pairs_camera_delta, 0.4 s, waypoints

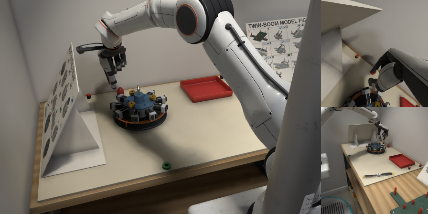R -195 -101 1176, 11 83 55, -33 -49 81, 11, tips 21 44 176, 25 89 178, 6 62 106, -14 57 94, -30 56 85. Base. Camera 628, -2 -86 -52

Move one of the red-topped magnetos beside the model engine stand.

position x=-25 y=-2 z=+20 rotation rx=+2.5 ry=-18.7 rz=-15.5 grip=+1 thumb thumb_x=+0 thumb_y=+0 thumb_z=+0 index index_x=+1 index_y=+1 index_z=+0 middle middle_x=-1 middle_y=+0 middle_z=-1 little little_x=+0 little_y=-1 little_z=+0 | base forward=+0 left=+0 turn_left=+0.0
